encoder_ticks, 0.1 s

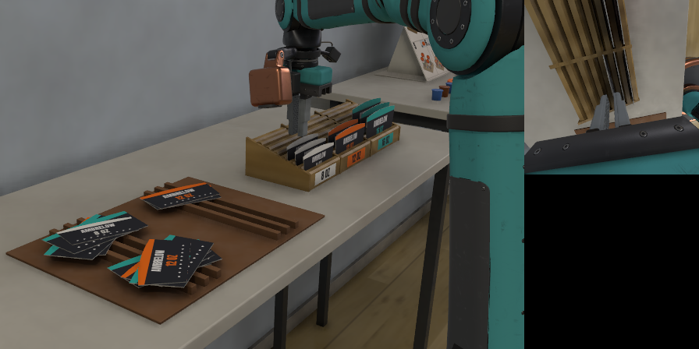R joints 42 6 93 0 80 -128, 553 -442 95, 0 0 -100, -100 7 0, 10. Camera 16 602 430, 48 -81 -34, -86 -51 2
2524,2121,3112,2047,2959,596,10

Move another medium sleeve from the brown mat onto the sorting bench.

2461,2099,3130,2049,2958,711,13
